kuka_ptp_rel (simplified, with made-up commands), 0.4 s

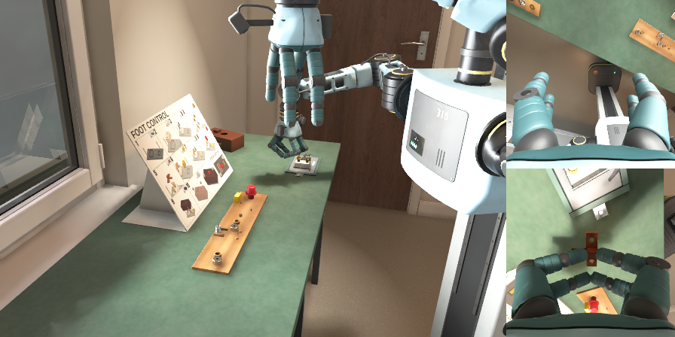R joints 86 113 -100 113 -94 77 48, 290 -525 75, 0 0 -100, -68 74 0, 8, tips 19 -11 109, 19 14 110, -19 7 109, -19 -7 108. L joints 149 25 -126 70 -41 105 -56, 468 186 452, 0 0 -100, 0 -100 0, 112, tips 19 66 131, 19 -66 131, -19 -66 131, -19 66 131. Torso joints 576. Base. Camera 629 797 617, -16 -91 -39, -99 16 2

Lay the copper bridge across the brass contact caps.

R: PTP_REL {A1 0.89, A2 3.92, A3 -0.44, A4 -5.27, A5 1.19, A6 0.19, A7 20.19}
R: GRIP(0.0)
